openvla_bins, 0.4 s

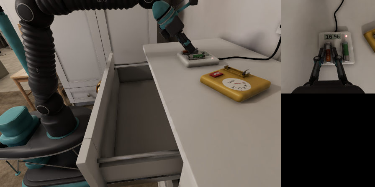R 187 -178 524, 70 56 45, 8 56 -82, 22. Camera 409, -6 -82 -57

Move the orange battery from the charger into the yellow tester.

128 128 128 128 128 128 18
